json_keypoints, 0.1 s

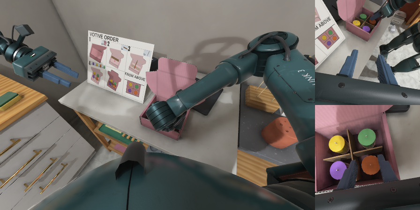R 384 -114 86, 49 -31 -81, -55 -83 -1, 43. L 494 232 247, -20 -79 -58, -97 24 0, 40. Base. Head -9 49. Camera 106 -12 505, 65 -10 -76, -16 -99 0
{"right": {"points": [325.2, -76.8, 183.4, 400.8, -88.4, 85.9, 366.4, -140.6, 85.4]}, "left": {"points": [517.8, 327.0, 316.3, 465.0, 239.6, 246.5, 523.2, 224.9, 246.5]}, "base": [0.0, 0.0, 0.000], "head": [-0.158, 0.857]}

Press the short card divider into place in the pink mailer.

{"right": {"points": [332.6, -80.7, 211.3, 410.5, -79.3, 115.2, 386.4, -134.7, 113.9]}, "left": {"points": [515.9, 330.2, 318.1, 461.7, 243.4, 248.7, 519.7, 228.2, 248.3]}, "base": [0.1, 0.2, 0.000]}
